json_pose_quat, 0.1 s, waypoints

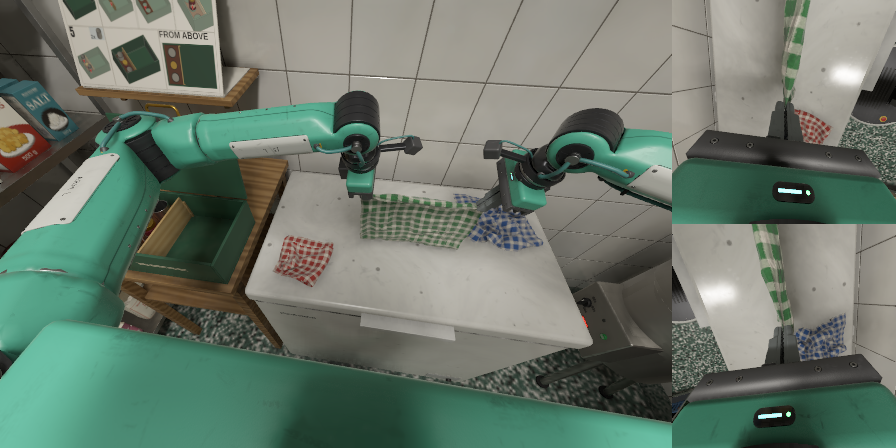R 551 -258 245, 25 19 -95, 97 1 25, 2. L 545 2 248, 26 -14 -96, -96 1 -26, 2. Base. Head 9 52. Camera 130 10 655, 61 9 -79, 15 -99 0
{"right": {"position": [0.551, -0.258, 0.245], "rotation": [0.024, 0.688, 0.709, 0.155], "gripper": 0.002}, "left": {"position": [0.545, 0.002, 0.248], "rotation": [0.043, -0.687, 0.711, -0.143], "gripper": 0.002}, "base": [0.000, 0.000, 0.000], "head": [0.150, 0.901]}

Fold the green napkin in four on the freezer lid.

{"right": {"position": [0.511, -0.264, 0.295], "rotation": [0.048, 0.683, 0.709, 0.170], "gripper": 0.003}, "left": {"position": [0.504, 0.006, 0.298], "rotation": [0.053, -0.685, 0.711, -0.150], "gripper": 0.003}, "base": [0.000, 0.000, 0.001], "head": [0.143, 0.899]}
